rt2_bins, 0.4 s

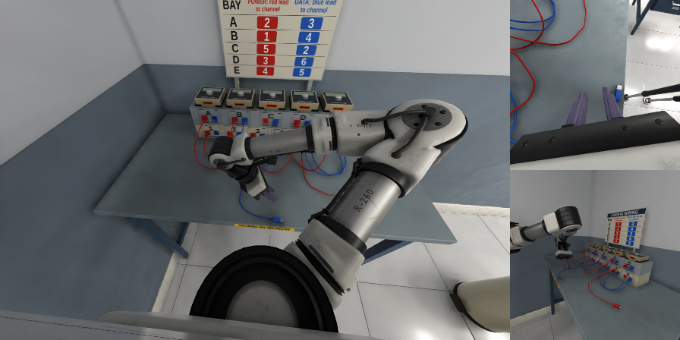R 547 -23 71, 3 -59 -81, -93 -31 19, 28. Base. Head 5 50. Camera 247 7 544, 64 6 -76, 9 -100 0

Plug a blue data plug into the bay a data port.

0 95 118 116 137 138 78 190 128 128 128 128 128
